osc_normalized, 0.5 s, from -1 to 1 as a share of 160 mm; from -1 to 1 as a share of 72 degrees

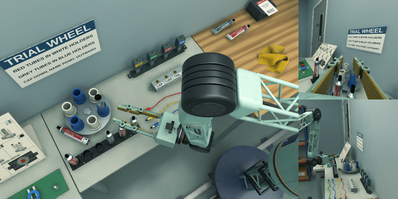R 599 634 1118, 76 65 -1, 65 -76 0, 44. Base. Camera 263 751 2099, 31 -24 -92, -53 -85 4

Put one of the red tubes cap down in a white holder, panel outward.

[-0.394, 0.056, -0.206, -0.002, 0.001, -0.247, 0.50, 0.000, 0.000, 0.000]
